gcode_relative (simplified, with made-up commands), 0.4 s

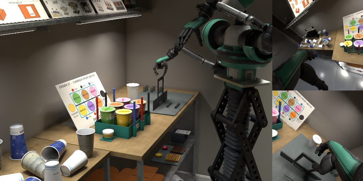R 249 -513 235, 5 -3 -100, 78 -63 6, 33, tips 15 23 124, 24 71 125, 6 71 125, -10 40 66, -21 39 59. L 412 179 530, 0 0 -100, -100 0 0, 96, tips 15 12 123, 21 -106 124, 4 -106 125, -13 -107 122, -28 -104 102. Base. Camera 1235 1631 754, -34 -90 -26, -94 35 -1

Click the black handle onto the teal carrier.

T1 G91 G1 X-0.8 Y-1.8 Z-13.5 A0.5 B-0.2 C0.0 S23.9
T1 M100 (thumb) -0.2 4.4 0.0
T1 M100 (index) 0.0 -4.0 0.0
T1 M100 (middle) 0.0 -4.9 0.0
